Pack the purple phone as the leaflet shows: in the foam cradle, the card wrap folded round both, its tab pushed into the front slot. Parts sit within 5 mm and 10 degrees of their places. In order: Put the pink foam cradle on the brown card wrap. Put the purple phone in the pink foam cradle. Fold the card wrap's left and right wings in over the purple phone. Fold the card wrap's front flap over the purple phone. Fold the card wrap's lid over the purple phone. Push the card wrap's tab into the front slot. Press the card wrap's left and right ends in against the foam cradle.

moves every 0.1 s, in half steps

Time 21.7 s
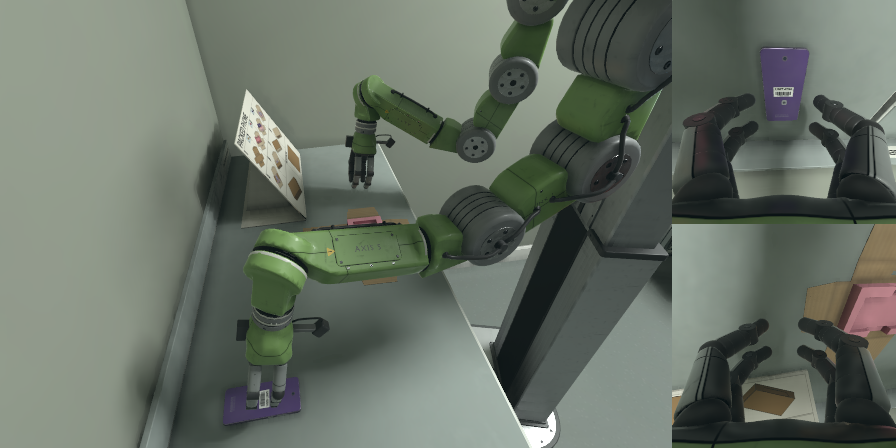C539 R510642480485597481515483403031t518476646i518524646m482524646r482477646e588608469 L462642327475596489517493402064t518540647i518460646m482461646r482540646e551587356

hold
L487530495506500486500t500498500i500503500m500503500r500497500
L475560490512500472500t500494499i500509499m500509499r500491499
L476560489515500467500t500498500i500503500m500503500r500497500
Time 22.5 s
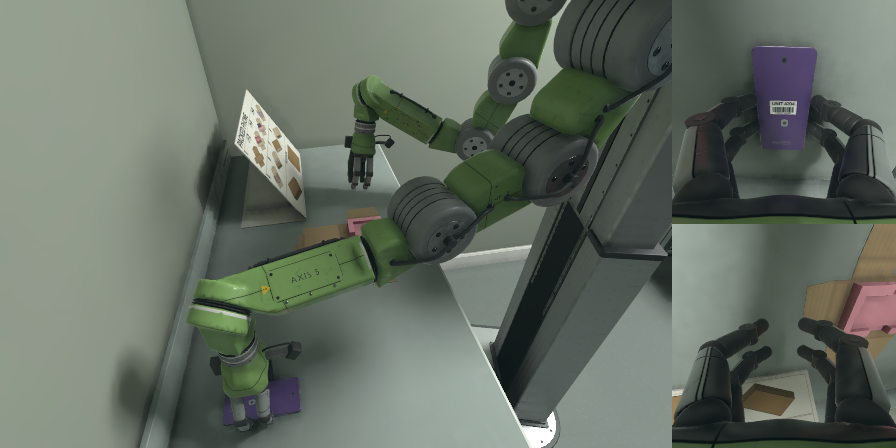C539 R509642480485597481515483403031t518476646i518524646m482524646r482477646e588608469 L458655325500600500515500401059t518538647i518463646m482462646r482537646e531577349

hold
L501498501
Lt500497500i500502500m500503500r500497500
Lt500495500i500505500m500505500r500495500
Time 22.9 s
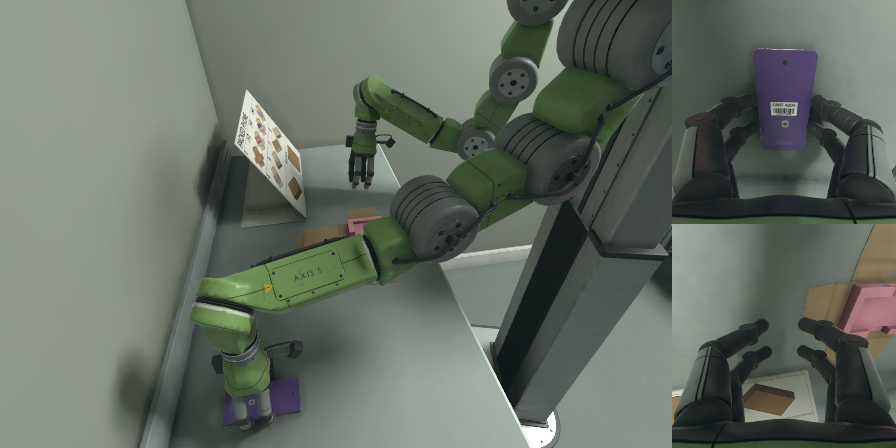C539 R510642480485597481515483403031t518476646i518524646m482524646r482477646e588608469 L458655325500600499515500401057t518536647i518463646m482463646r482536646e531577349

Lt500495500
Lt500499500i500501500m500501500r500499500
Lt500493499i500509499m500510499r500490499
Lt500492499i500511499m500511499r500489499
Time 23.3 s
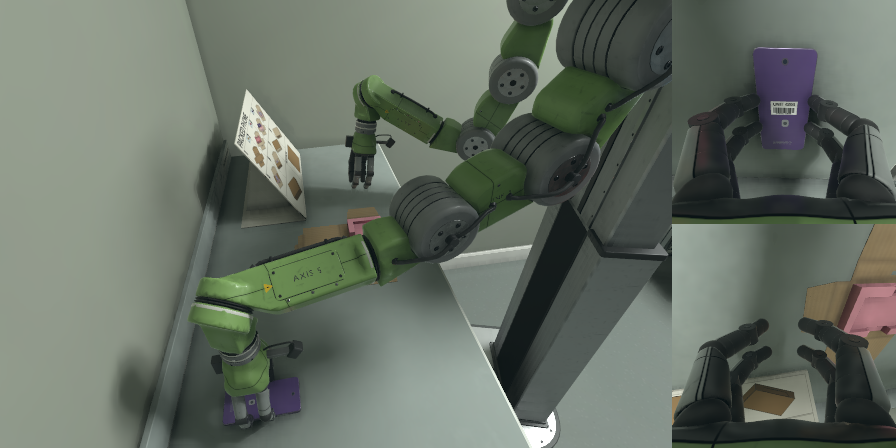C539 R510642480485597481515483403031t518476646i518524646m482524646r482477646e588608469 L458655325500600499515499401048t518531646i518468646m482468646r482532646e531577349

Lt500491498i500512498m500512498r500488498
L503500500t500494499i500512498m500512498r500487497
Lt500493499i500513498m500513498r500485497
Lt500492498i500515497m500515497r500484496
Lt500491498i500516497m500516496r500483496
L503498500t500490498i500517496m500517496r500481496
L503496500t500489497i500519495m500519495r500480495
L503488500t500488496i500520494m500520494r500478494
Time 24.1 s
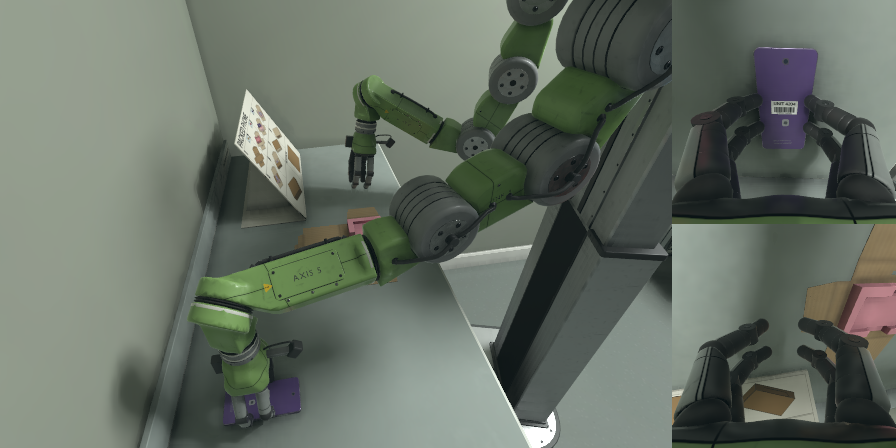C539 R510642480485597481515483403031t518476646i518524646m482524646r482477646e588608469 L458655325500600500515500401045t518530646i518468646m482468646r482532647e531577349

L503474500t500487496i500522494m500522494r500477494
L503450500t500486496i500523494m500523494r500476493
L503438500t500485496i500524493m500524493r500474492
L501452501t500484495i500526492m500526492r500473492
